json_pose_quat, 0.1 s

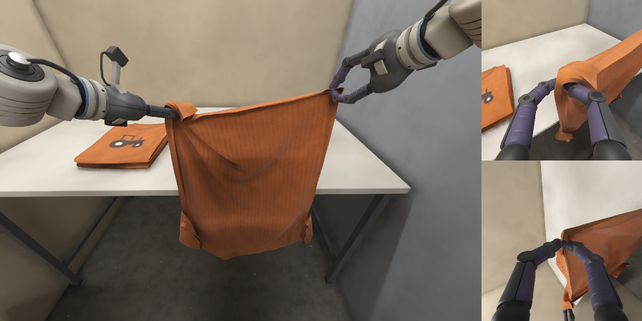R 549 -241 1105, 80 20 -56, -58 0 -82, 0, tips 0 -7 147, 0 8 148. L 542 138 1058, 78 -45 -43, -50 -87 0, 0, tips 0 7 147, 0 -10 148. Base. Head -3 35. Camera 132 -5 1212, 81 -4 -58, -5 -100 0
{"right": {"position": [0.549, -0.241, 1.105], "rotation": [0.387, -0.658, 0.591, -0.261], "gripper": 0.000, "thumb": [0.000, -0.007, 0.147], "index": [0.000, 0.008, 0.148]}, "left": {"position": [0.542, 0.138, 1.058], "rotation": [0.138, 0.818, -0.218, 0.515], "gripper": 0.000, "thumb": [0.000, 0.007, 0.147], "index": [0.000, -0.010, 0.148]}, "base": [0.000, 0.000, 0.000], "head": [-0.052, 0.619]}

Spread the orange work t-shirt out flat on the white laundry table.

{"right": {"position": [0.568, -0.252, 1.088], "rotation": [0.389, -0.657, 0.590, -0.263], "thumb": [0.000, 0.029, 0.120], "index": [0.000, -0.041, 0.105]}, "left": {"position": [0.557, 0.128, 1.043], "rotation": [0.138, 0.817, -0.218, 0.516], "thumb": [0.000, -0.030, 0.121], "index": [0.000, 0.040, 0.106]}, "head": [-0.053, 0.618]}
